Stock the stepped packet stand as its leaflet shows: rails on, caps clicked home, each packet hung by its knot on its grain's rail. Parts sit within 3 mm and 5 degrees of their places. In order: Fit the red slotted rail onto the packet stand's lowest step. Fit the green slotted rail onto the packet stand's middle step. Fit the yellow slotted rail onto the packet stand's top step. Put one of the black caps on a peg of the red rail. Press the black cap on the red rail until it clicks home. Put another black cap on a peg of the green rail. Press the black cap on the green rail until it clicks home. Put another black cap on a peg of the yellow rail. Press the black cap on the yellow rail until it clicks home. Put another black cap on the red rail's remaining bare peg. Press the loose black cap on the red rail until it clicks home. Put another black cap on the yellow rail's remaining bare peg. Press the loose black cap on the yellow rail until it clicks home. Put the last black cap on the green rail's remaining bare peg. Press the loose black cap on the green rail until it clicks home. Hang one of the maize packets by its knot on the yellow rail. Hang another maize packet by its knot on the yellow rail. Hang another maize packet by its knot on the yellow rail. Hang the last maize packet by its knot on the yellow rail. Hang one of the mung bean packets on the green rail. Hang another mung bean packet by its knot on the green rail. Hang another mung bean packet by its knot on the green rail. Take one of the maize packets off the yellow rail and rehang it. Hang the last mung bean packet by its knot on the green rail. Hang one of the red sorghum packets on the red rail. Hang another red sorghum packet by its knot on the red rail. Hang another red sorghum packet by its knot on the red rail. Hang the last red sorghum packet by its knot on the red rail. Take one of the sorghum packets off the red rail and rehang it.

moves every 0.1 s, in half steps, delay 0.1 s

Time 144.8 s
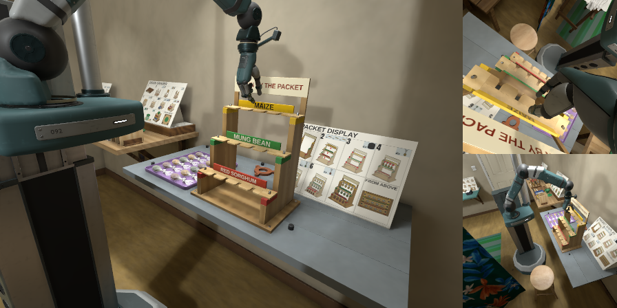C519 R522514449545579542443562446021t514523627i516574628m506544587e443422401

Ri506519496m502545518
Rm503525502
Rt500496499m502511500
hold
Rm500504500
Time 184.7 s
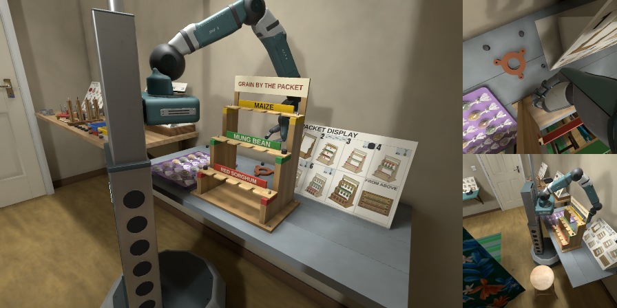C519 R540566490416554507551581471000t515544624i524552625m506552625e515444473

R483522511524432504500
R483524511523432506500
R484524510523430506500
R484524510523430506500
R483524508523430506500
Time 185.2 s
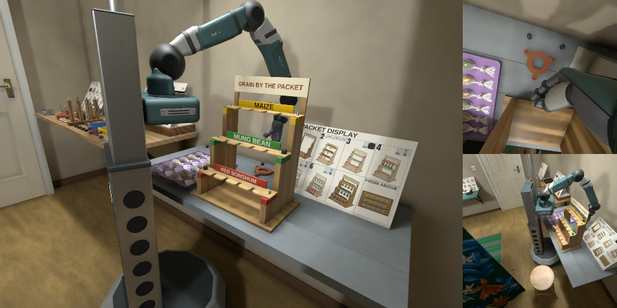C519 R535573492423553464548584524000t515544624i524552625m506552625e516448479

R483524508521430507500
R482524507521430507500
R482526507520430506500
R482526507520430506500
R483524506520430506500
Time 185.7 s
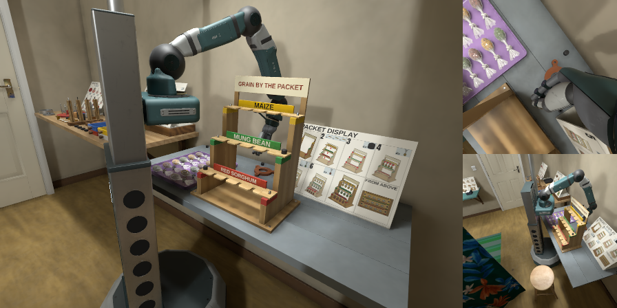C519 R531580494455560434512577562000t515544624i524552625m506552625e514451486

R482526504520430506500
R480526506518430504500
R479526504518430504500
R477526503518430504500
R476526504518430504500
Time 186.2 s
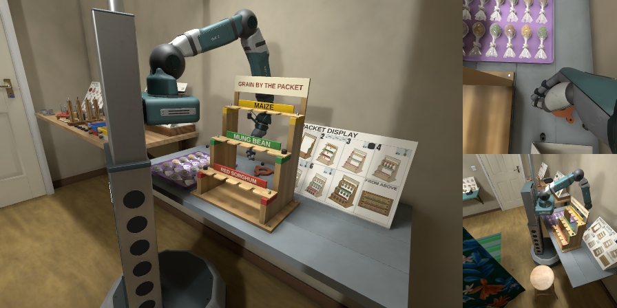C519 R528588495499572431463564567000t515544624i524552625m506552625e511452492

R473524504517428503500
R472524503517430503500
R473520501514434503500
R475518500513438501500
R480512500510452501500
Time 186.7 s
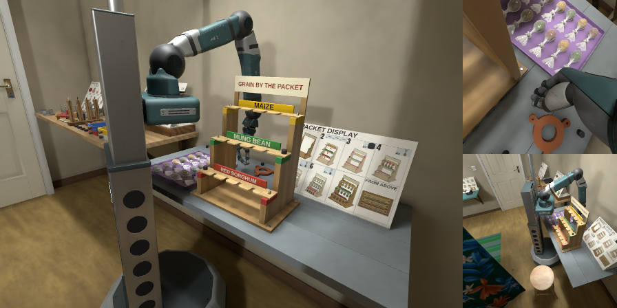C519 R522594497536582455425554539000t515544624i524552625m506552625e507452497

R486508500506468503500
R493504501503484500500
hold
hold
hold
R496498482500500500500
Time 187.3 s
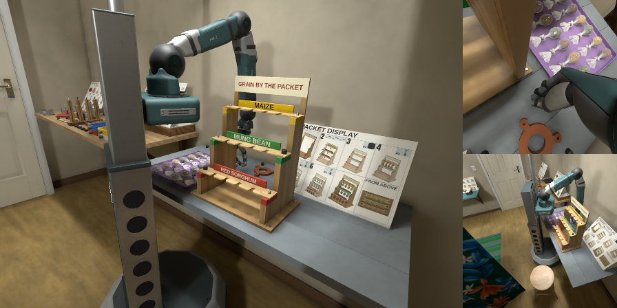C519 R519596498544584467419552525000t515544624i524552625m506552625e506452499

R495496466503498500500
R507500462504500499500
R524508465504504499500
R533512468
R537512469503504500500
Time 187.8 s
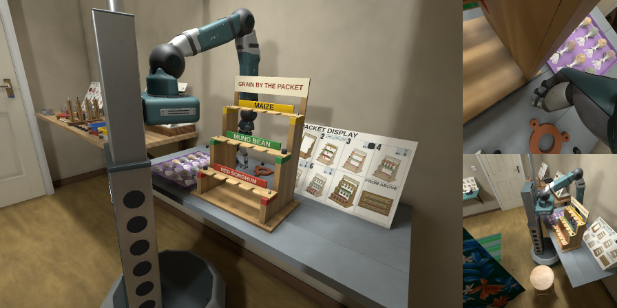C519 R521597490544584468419552527000t515544624i524552625m506552625e510451494

R537512469503504497500
R537510469503504497500
R540510475503502497500
R543508480
R547508488501498499500
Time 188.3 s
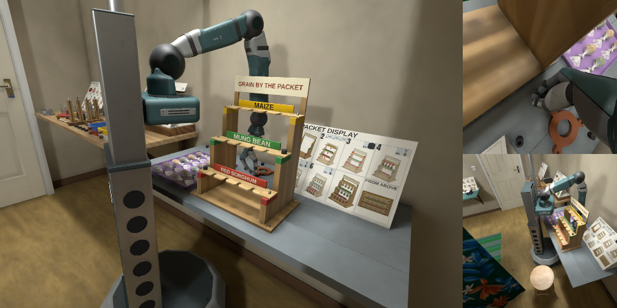C519 R532600482544584469421553531000t515544624i524552625m506552625e517454484

R548506492501496499500
R550506493503496497500
R548504492503496497500
R548504492503494497500
R550502493503494497500
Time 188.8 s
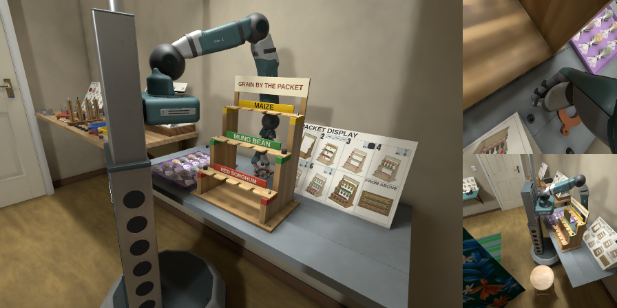C519 R545602478546584473421553529000t515544624i524552625m506552625e521458479

R544502493501496499500
R535504493501496499500
R520510497
R506514500
R500510500t501502499
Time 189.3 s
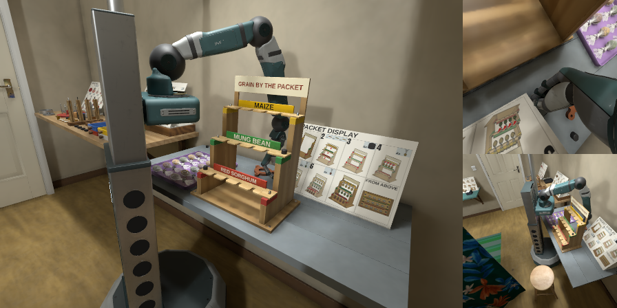C519 R556603477548584476420554527000t515544624i524552625m506552625e524461475

R497504500t501503499m500499500
R486502503500502500500
R475502506499504501500t500503499
R466502505
R463502505499504501500
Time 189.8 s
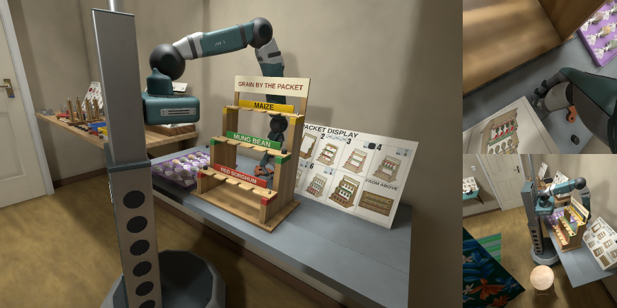C519 R553604477548584475420554528000t515543624i524552625m506550624e523462476

R463502505499504501500
R462500507497504503500m501502501
R463500508
R465500507499502501500
R465500504497504503500t500503499m500502501
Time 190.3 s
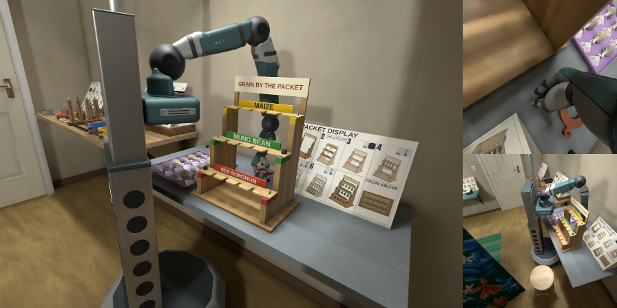C519 R543604479546584472421553530000t515543624i524552625m506550624e521460480

R465502504
R463502505499502501500t500502499
R465500507499502501500
R467500513m500502501
R470500515497500503500
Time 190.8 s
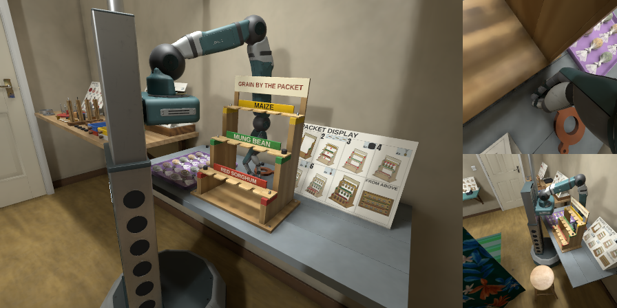C519 R533604481545584470421553531000t515543624i524552625m506550624e519458484

R472500520
R473502521499498501500
R474502522499496501500
R474500522499496501500m500502501
R473500521499498501500
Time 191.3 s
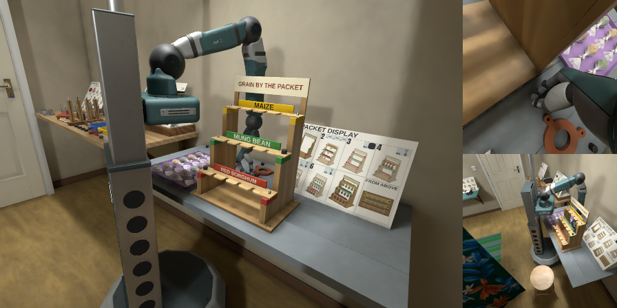C519 R525604487544584469420553529000t515543624i524552625m506550624e515458491

R473500521499498501500
R476500521499496501500
R479498518499496501500
R487484510
R497470503
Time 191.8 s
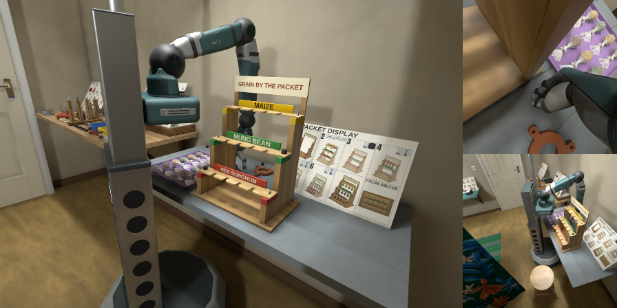C519 R518604493544584468419553525000t515543624i524552625m506552624e510458498

R501462499
R501464499t500503500m500499500
R500478500
hold
R500500500
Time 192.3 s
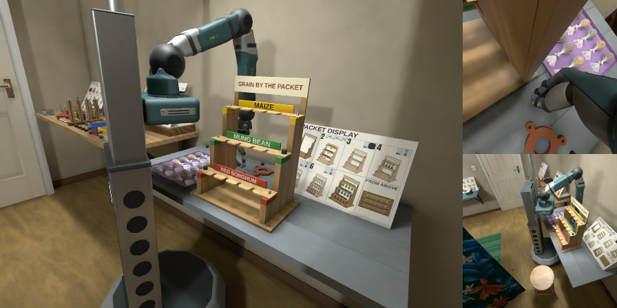C519 R518595493545584468419553525000t515543624i524552625m506552625e507450496

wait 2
Rt500496501i501506502m500498499
Rt499479503i500521504m499489484
Rt499467503i497535503m499487466
Rt499456500i492544498m500493456
Rt501464497i492533495m501502466
